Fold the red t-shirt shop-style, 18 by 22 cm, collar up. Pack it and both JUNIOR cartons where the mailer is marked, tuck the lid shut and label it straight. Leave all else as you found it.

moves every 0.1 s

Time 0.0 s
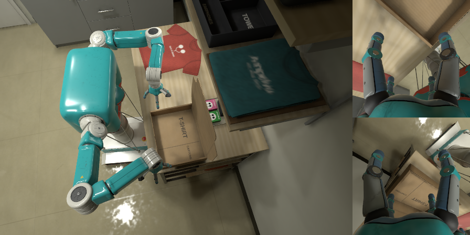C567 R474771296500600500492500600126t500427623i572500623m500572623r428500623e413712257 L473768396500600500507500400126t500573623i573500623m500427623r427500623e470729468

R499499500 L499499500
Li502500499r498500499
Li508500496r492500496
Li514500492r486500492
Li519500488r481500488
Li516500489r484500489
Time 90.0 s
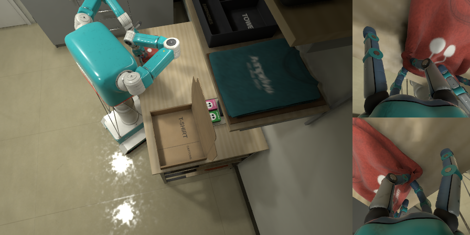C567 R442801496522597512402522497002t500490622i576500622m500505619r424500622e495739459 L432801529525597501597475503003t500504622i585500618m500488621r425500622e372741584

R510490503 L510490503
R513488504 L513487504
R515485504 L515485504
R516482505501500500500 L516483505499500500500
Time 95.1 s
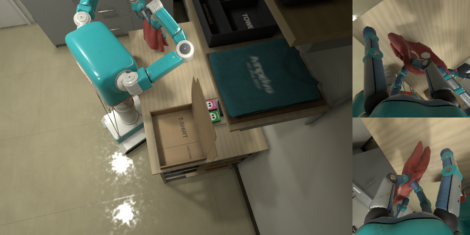C567 R474749510501594534414518453002t500490622i576500622m500505619r424500622e512718433 L453749532534594498585471545003t500505622i585500618m500488621r425500622e380712580

L500498499 B500498461
R500499499 B500497454
B500496447
R500499499 B500494441
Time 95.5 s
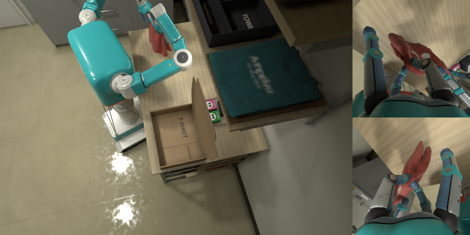C567 R481749499506594533408518465002t500490622i576500622m500505619r424500622e509718419 L464749525533594493590471533003t500505622i585500618m500488621r425500622e398712582

L500499499 B500492436
B500489433
B499487430
B498484428
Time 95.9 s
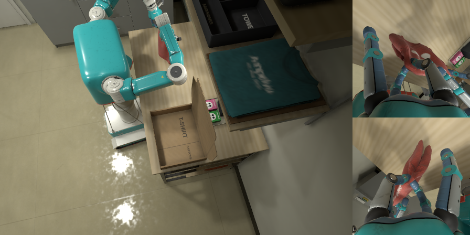C567 R490749484512594532403518483002t500490622i576500622m500505619r424500622e500718397 L477749512531594487594471516003t500504622i585500618m500488621r425500622e427712580

R499498499500501500500 L499498499 B498481426
B498479424
B498476422
B498473422
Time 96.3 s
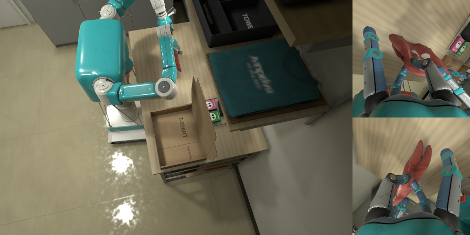C567 R496749463519594528402518506001t500490622i576500622m500505619r424500622e486718376 L490749494527594481595471494003t500504622i585500618m500488621r425500622e457712571

B499469424
R500499500 B500466426
B502464427
B504461431
